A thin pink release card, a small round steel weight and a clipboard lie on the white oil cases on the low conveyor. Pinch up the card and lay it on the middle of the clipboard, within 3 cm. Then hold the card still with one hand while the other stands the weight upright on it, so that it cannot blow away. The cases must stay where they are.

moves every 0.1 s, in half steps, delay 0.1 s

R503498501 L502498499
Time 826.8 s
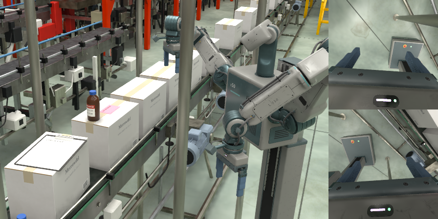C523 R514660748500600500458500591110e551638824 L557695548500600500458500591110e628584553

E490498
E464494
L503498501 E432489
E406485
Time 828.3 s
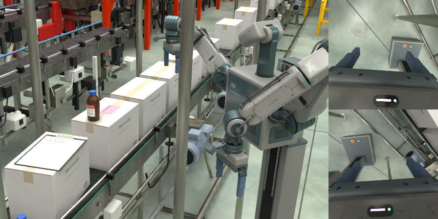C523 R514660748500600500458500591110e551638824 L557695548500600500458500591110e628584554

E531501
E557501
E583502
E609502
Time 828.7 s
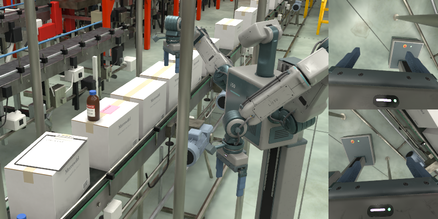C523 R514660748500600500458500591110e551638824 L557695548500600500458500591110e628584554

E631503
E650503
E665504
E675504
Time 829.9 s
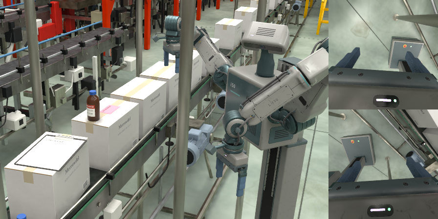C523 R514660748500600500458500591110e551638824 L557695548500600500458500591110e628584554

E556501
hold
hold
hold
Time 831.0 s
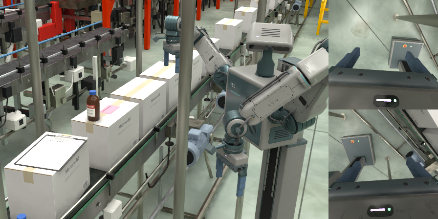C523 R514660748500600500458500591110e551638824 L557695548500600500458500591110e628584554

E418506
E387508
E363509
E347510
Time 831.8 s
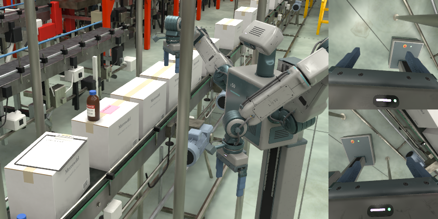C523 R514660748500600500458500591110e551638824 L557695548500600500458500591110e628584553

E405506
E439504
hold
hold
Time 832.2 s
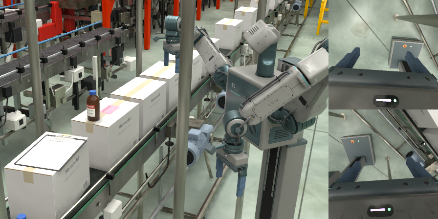C523 R514660748500600500458500591110e551638824 L557695548500600500458500591110e628584554

hold
hold
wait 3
R502494500e502492500 L502494500
R502484500e502482500 L502484500e498486500
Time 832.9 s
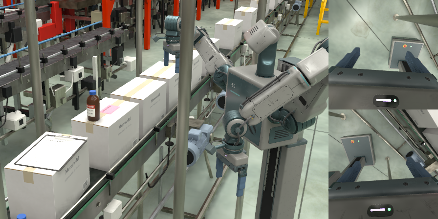C523 R514660748500600500458500591110e551638824 L557695548500600500458500591110e628584553

R504470500e502468500 L502470500e500472500
R504454500e508448499 L504454500e500458500
R504440500e520422497 L504440500e502448504
R502432500e526410496 L504434500e502442504
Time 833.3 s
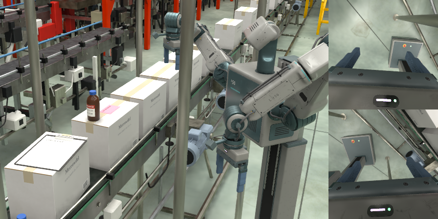C523 R514654748500600500458500591110e552630823 L557689548500600500458500591110e628578554

R502434500e516422497 L502436500e500442502
R502436500e510430497 L502438500e498442502
R502442500e502440500 L502442500e498444500
R502446500e496448500 L500446500e498446500
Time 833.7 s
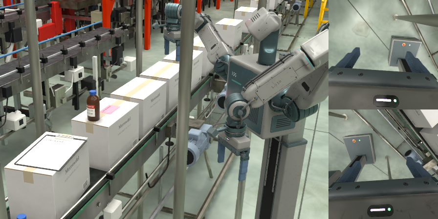C523 R514643748500600500458500591110e555618823 L557678548500600500458500591110e629569554

R502446500e496452500 L502446500e498446498
R504442500e500444500 L502442500e498444500
R504442500e500444500 L504442500e498444500
R504442500e500442500 L504442500e498444500
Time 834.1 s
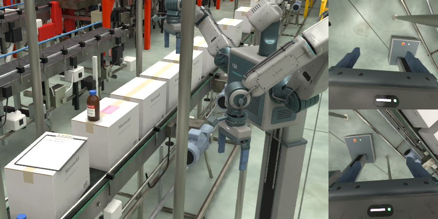C523 R514636748500600500458500591110e555611823 L557670548500600500458500591110e629562554

R502444500e496448500 L504444500e498444500
R502442500e500444500 L502444500e498444500
R502444502e498446500 L502444500e496444500
R502450502e488460501 L502450500e496448498
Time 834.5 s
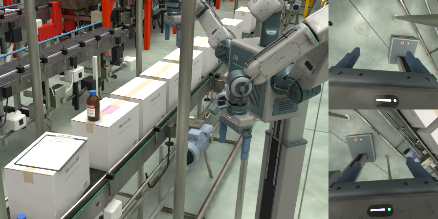C523 R514627748500600500458500591110e554602823 L557661548500600500458500591110e629553554

R502462500e472488504 L502462500e492454495
R502476500e474500502 L502476500
R502488500e484502501
Re498500500
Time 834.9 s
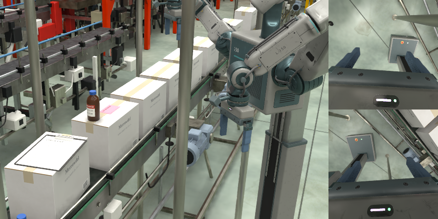C523 R514621748500600500458500591110e551599824 L557656548500600500458500591110e628545553

hold
hold
hold
L504498502
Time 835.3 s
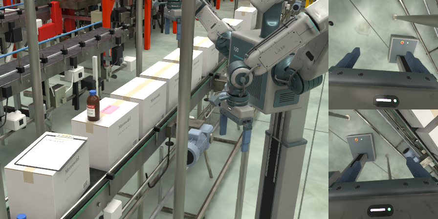C523 R514621748500600500458500591110e551599824 L557655548500600500458500591110e628545553

R498500498498504498500
R487502493493512492500
R477504486489522485500
R469504480484530479500
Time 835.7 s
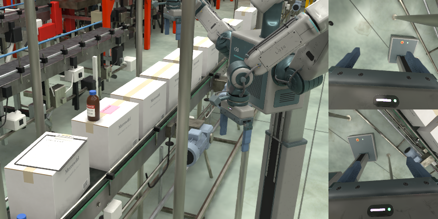C523 R513621747502600498462503592110e550599823 L557656548500600500458500591110e628545553

R462506477484534477500
R458508475482536475500
R456510473482538475500
R454512473482540477500
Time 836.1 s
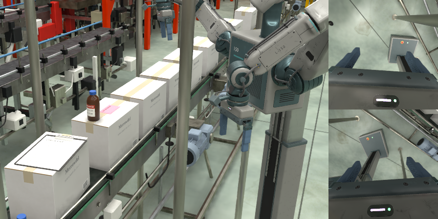C523 R505623743516598486484517597110e548594821 L557656548500600500458500591110e628545553

R452514473484540477500
R450516473484540477500
R450518473484540477500
R448520474484542479500
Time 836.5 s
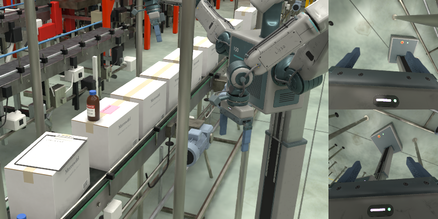C523 R498625739524594474506525597110e545591819 L557656548500600500458500591110e628545553

R448520474484542479500
R446522474486542479500
R444522474484542479500
R444522474485542481500
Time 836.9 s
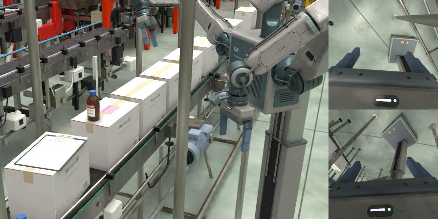C523 R489629735528588460532531590110e541590817 L557656548500600500458500591110e628545553

R442524474485542481500
R442524474485542481500
R442524476485542481500
R442524476485544481500
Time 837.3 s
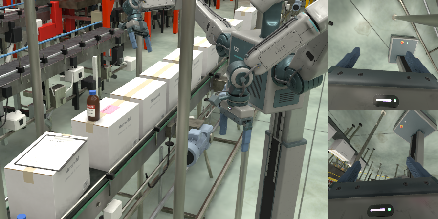C523 R479634730526580446556533576110e537589815 L557656548500600500458500591110e628545553

R442524476483544483500
R440524476483544483500
R440522476481542483500
R440520478481542485500
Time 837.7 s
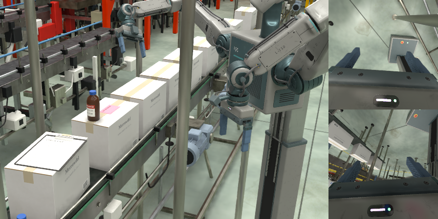C523 R469638726519572433576532557110e534590814 L557656548500600500458500591110e628545553

R440518478481542485500
R440518480479542485500
R443516482479542485500
R443514484479542485500
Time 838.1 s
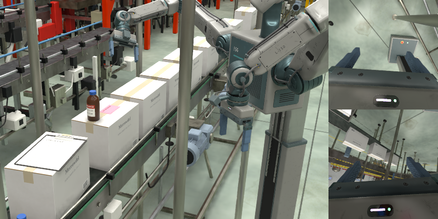C523 R458642723508562422589530534110e530591812 L557656548500600500458500591110e628545553

R445510488479540487500
R451508491481538487500
R463506493485530491500
R480502495
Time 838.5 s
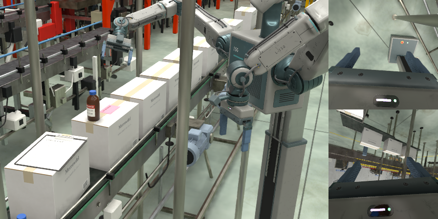C523 R449644721495553415596525509110e528593812 L557656548500600500458500591110e628545553

R494500498496508498500
hold
R504496500
R504496500
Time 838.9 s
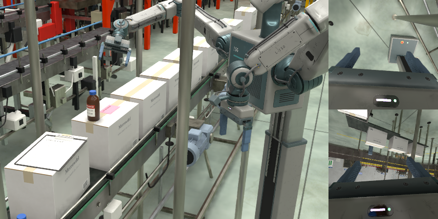C523 R447645720491551414597523503110e528594812 L557656548500600500458500591110e628545553

hold
R502498500500502500500
R492506501496508496500
R478516500491518493500
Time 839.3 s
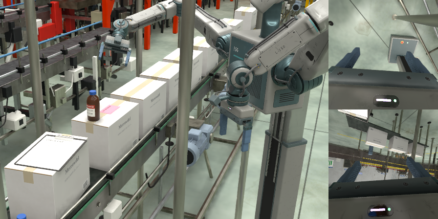C523 R447644720490551414597523503110e528594812 L557656548500600500458500591110e628545553

R462526503487530487500
R452532503485536483500
R446534508485540481500
R447532512485542481500
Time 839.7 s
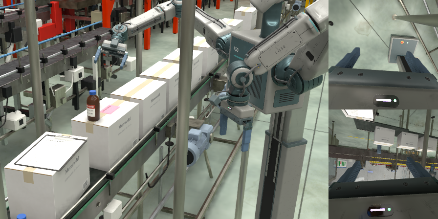C523 R440649720480545413598515486110e526595811 L557655548500600500458500591110e628545553

R449530516483544481500
R453528519483544481500
R456528525483544483500
R458526529485542483497
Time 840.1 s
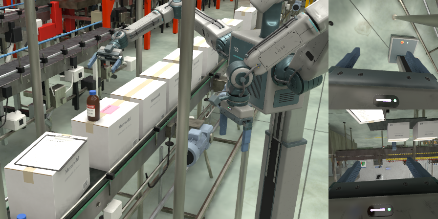C523 R431655723464540416592502462110e524597810 L557656548500600500458500591110e628545553

R460526531485542481500
R462524533483542481496
R466524534482542479500
R469522538482542479500
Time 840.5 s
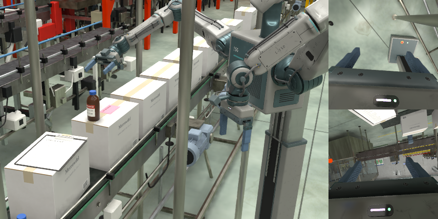C523 R423660728447537424578486439106e523601811 L557656548500600500458500591110e628545553

R471522542482542479500
R473522544482542479497
R477524546484542479500
R479524548484540479500
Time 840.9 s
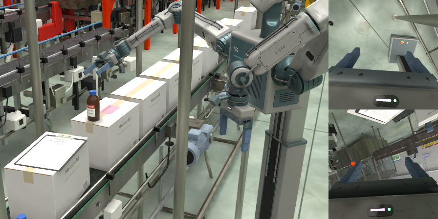C523 R418664734436537432562472426103e524603812 L557655548500600500458500591110e628545553

R483522545487536481500
R487518541487532483500
R491516537489528485497
R494514530491524485500
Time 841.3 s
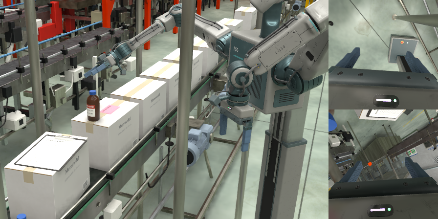C523 R414668742427540444540459418100e526608814 L557655548500600500458500591110e628545553

R498512526493520488500
R498508522495516490500
R499506520495516492500
R497506520495514492500e498500498
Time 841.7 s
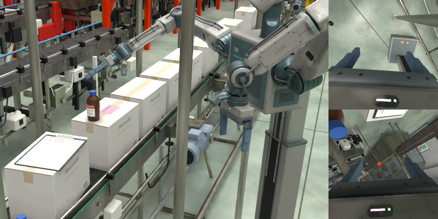C523 R413671746424543451529454416100e526610815 L557656548500600500458500591110e628545553

R498508522493516490500
R496514532491522485500
R497522542486530479497e502508504
R500528552486536475500e506516506
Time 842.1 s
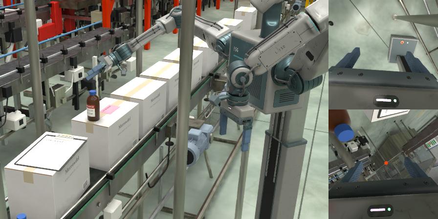C523 R412673750423546456518449416100e526610815 L557655548500600500458500591110e628545553

R504532554484538473500e509522507
R506534556486538471500e509518507
R510534555484536471497e506518506
R512534555484536469500e506516506
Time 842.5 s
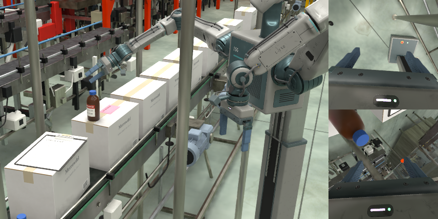C523 R412679759422554468492441420094e528613816 L557656548500600500458500591110e628545553

R514534553484534469500
R518534553484534469500
R520534551484534469497
R521534549484534467500
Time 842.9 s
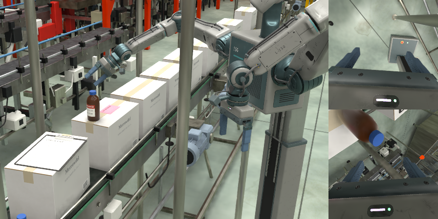C523 R413685767427565478466438430091e529616817 L557656548500600500458500591110e628545553

R523532548482532467500
R525530544482532467500
R529530540482532467497
R529526538482532467500
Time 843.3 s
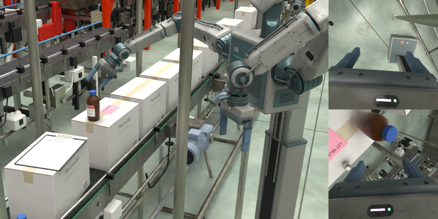C523 R416691775437576483443440445088e529617818 L557656548500600500458500591110e628545553

R531524536482532469500
R530520534480532469500
R532518534480534469500
R532516534480534469500
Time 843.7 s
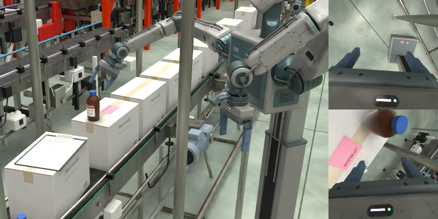C523 R420696781448584484424447464088e529616817 L557656548500600500458500591110e628545553

R532514532480534469500
R532512530480532471500
R530510528480530473500
R528508524482526477500
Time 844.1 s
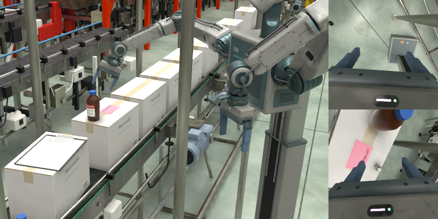C523 R425699786460590483410458485088e528615817 L557655548500600500458500591110e628545553

R523506520487522481500
hold
hold
R508496499500502498500
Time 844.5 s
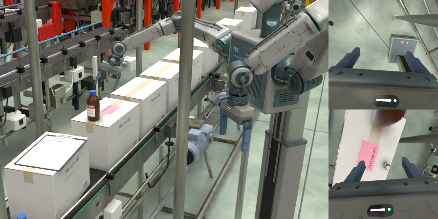C523 R428701790468592480406467499088e528616817 L557655548500600500458500591110e628545553

R506494500
hold
hold
R504496502
R505498508498504498500
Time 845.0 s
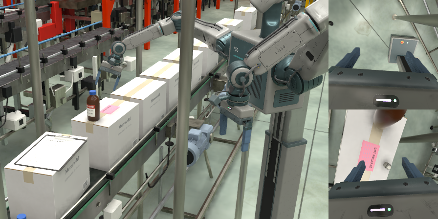C523 R428701790468593481406467499088e528616817 L557655548500600500458500591110e628545553

R507500520496508496500
R512502531494514494500
R515510541491520491500e531580520
R521522543489524487500e529600514
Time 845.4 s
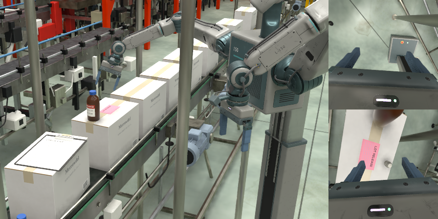C523 R428701792469593480405469503088e530618818 L556656548500600500458500591110e628545553

R523534538487526483500e524610504
R524544524484528479500
R523552506482526477500
R519556489482524475500
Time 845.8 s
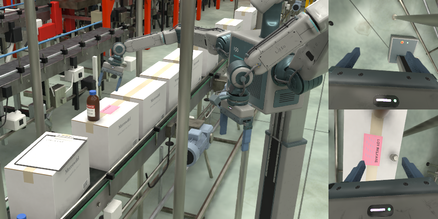C523 R431706799474594477404478519088e534636820 L557655548500600500458500591110e628545553

R516552477484520475500
R514546469486516479500
R510534467489512483500
R508520473493508488500
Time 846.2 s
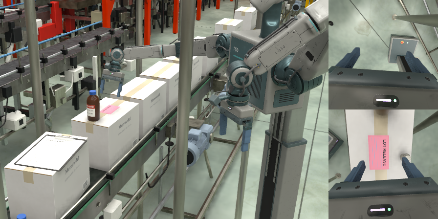C523 R433715797484594471405494532088e533654815 L556655548500600500458500591110e628545553

R505508486
hold
R504498498
hold
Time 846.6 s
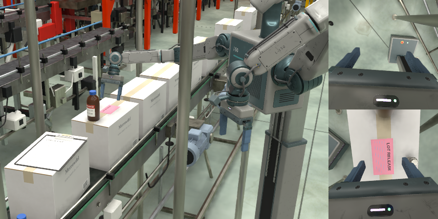C523 R434718793488594468406500535088e531660812 L557655548500600500458500591110e628545553

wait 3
R506494500
R506492500
hold
hold
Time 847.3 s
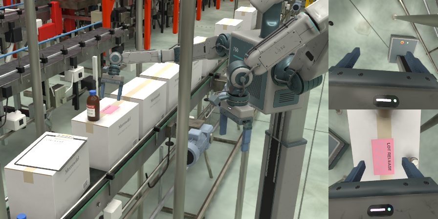C523 R434718793488594468406500535088e532659812 L557655548500600500458500591110e628545554

hold
R499512492502500498500
R497528484504502498500
R494546476506504498500
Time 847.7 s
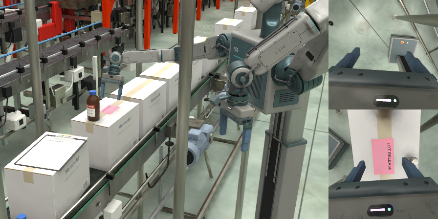C523 R434718793488594469406500535088e532660812 L557655548500600500458500591110e628545553

R494552474508504497500
R494548476508504497500
R497540480506502498500
R497524486504502498500
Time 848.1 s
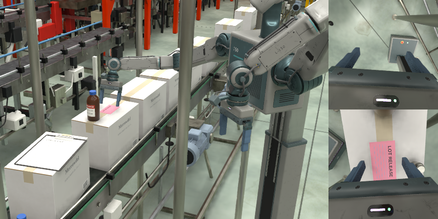C523 R433728789489596473407500537088e529670805 L556655548500600500458500591110e628545554

hold
hold
R504498500
hold
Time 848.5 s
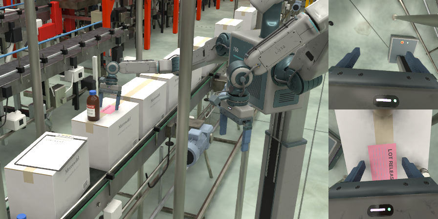C523 R432730788490596474407501538088e529672803 L557655548500600500458500591110e628545553

hold
R502498500
R502504500
R502508498
R504510498
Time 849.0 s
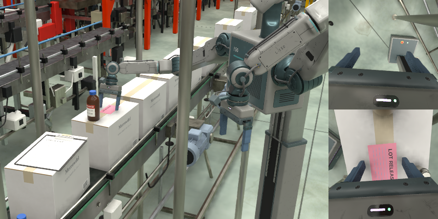C523 R432731788490596474408501538088e529673803 L557655548500600500458500591110e628545553

R502510500
R502512500
R502496500
hold
